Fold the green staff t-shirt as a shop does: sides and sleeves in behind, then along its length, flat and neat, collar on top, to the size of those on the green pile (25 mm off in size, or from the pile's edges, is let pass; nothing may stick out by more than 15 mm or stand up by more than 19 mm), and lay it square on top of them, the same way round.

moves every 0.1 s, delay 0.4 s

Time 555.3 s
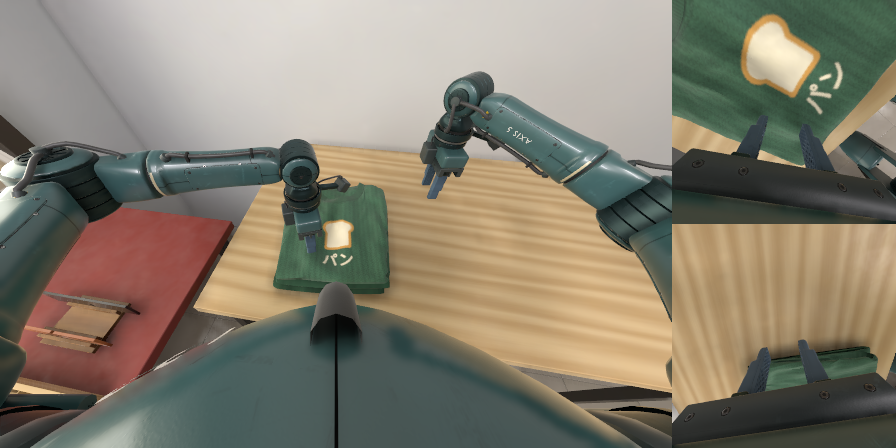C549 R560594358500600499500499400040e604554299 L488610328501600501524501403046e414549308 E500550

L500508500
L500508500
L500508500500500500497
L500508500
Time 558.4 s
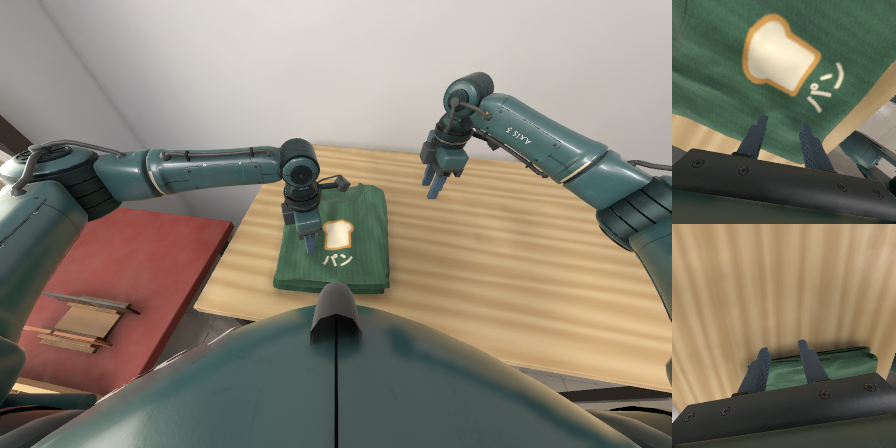C550 R560594358500600499500499400040e604554299 L488609328500600501523501403047e414549308 E500550

L501487518500504500504
L501487521500504500500
L501487523500504500500
L500488526500504500500
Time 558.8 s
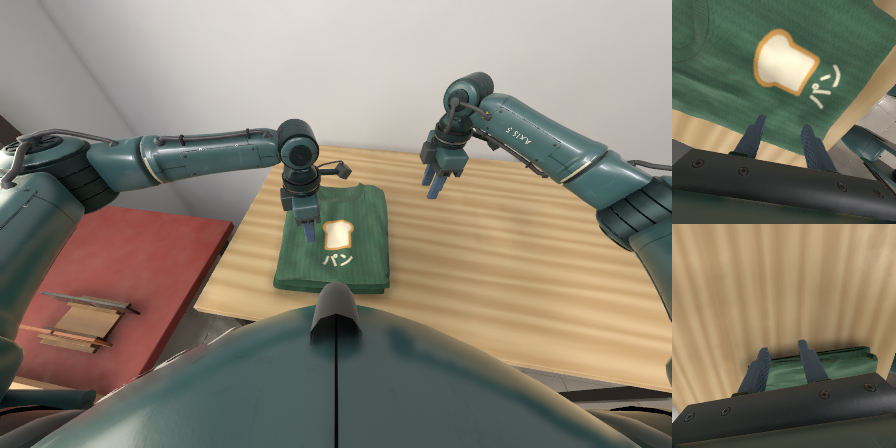C550 R560594358500600499500499400040e604554299 L488602332501600501517500401049e415546308 E500550

L500488526500504500504
L501488527501504500500
L501490526501504500500e513491504
L500491525500503500500
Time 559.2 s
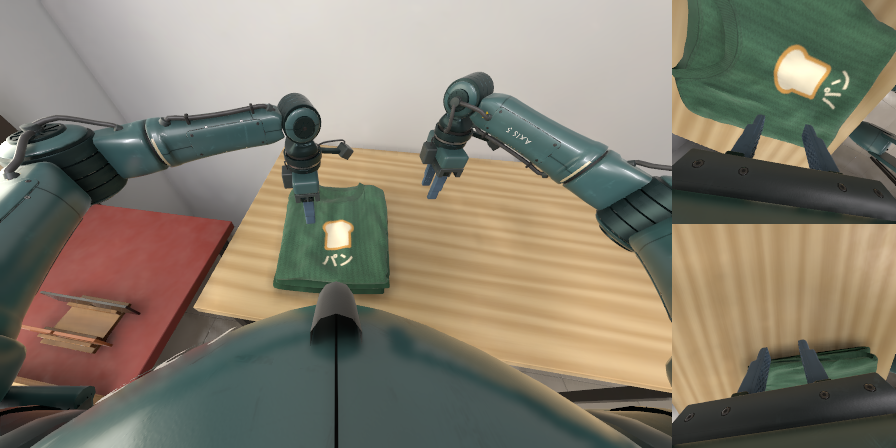C550 R560594358500600499500499400040e604554299 L488597342500600500511500401053e418543310 E500550

L500491524500502500500
L501493522501503500500
L501493520501502500503
L500494517500502500500
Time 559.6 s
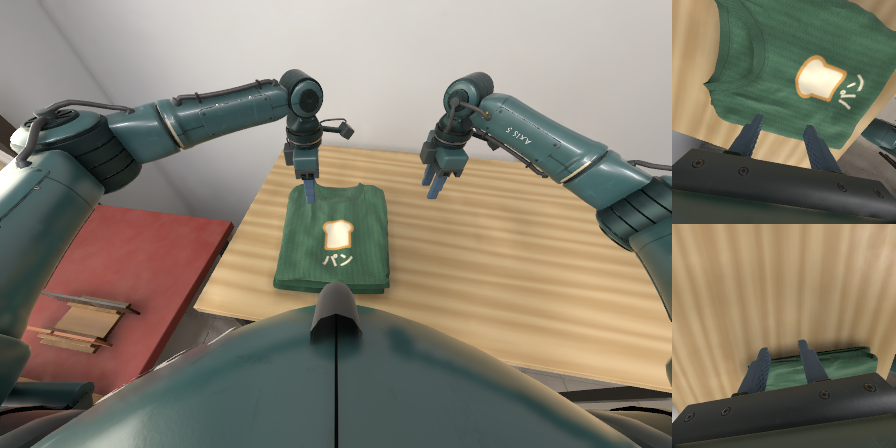C550 R560594358500600499500499400040e603554299 L489592354500600500505500400057e424540312 E500550

L500496513
L500498508
L500499503501500500500
hold
